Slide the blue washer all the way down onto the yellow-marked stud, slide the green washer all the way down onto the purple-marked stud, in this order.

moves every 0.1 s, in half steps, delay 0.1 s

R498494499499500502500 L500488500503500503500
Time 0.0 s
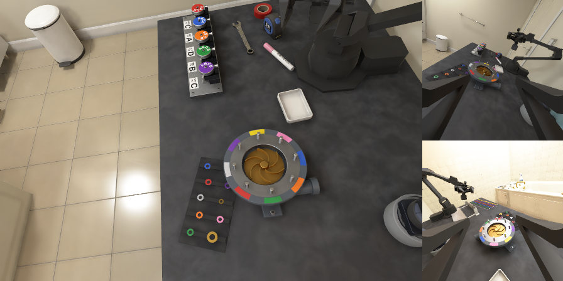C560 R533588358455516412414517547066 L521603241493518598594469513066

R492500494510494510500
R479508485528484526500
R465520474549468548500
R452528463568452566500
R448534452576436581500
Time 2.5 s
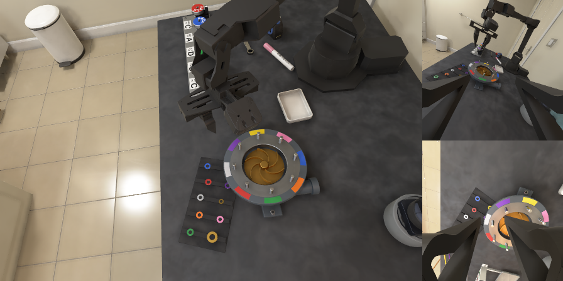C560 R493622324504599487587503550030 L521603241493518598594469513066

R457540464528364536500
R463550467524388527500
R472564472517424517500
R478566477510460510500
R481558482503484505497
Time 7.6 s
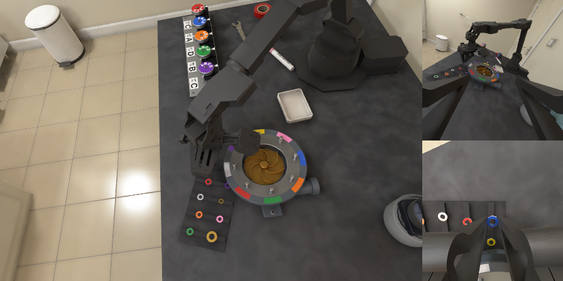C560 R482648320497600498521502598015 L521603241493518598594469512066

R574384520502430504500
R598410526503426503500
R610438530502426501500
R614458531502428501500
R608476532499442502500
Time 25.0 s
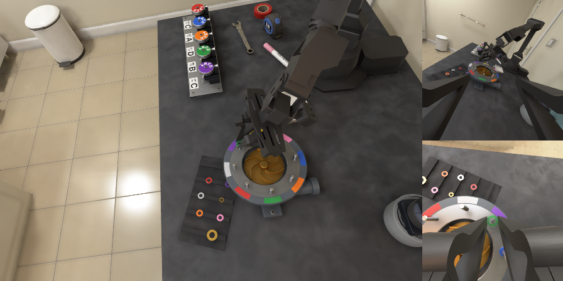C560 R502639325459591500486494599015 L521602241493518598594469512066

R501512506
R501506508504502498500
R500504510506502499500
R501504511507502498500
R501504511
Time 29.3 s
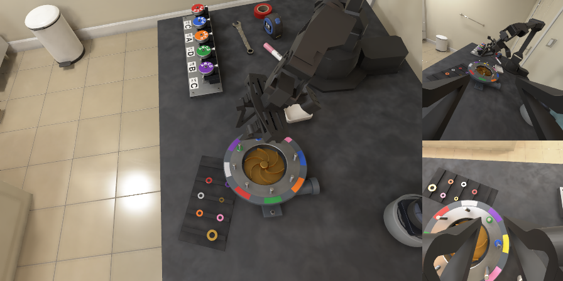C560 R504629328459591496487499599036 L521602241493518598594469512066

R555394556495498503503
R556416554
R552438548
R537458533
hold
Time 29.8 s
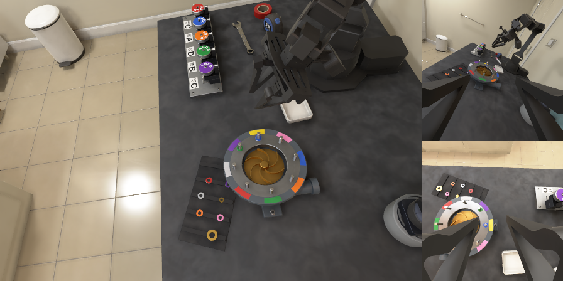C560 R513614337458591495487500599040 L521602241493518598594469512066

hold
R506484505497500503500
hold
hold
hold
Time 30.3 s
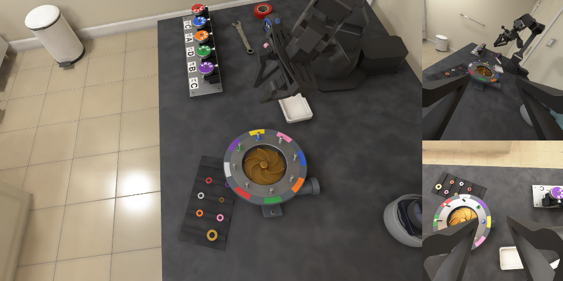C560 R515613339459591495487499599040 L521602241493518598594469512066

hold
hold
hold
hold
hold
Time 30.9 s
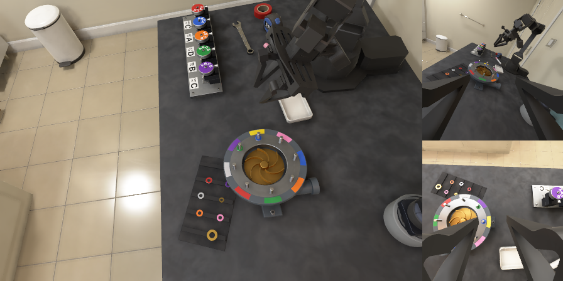C560 R515613339459591495487499599040 L521602241493518598594469512066

done
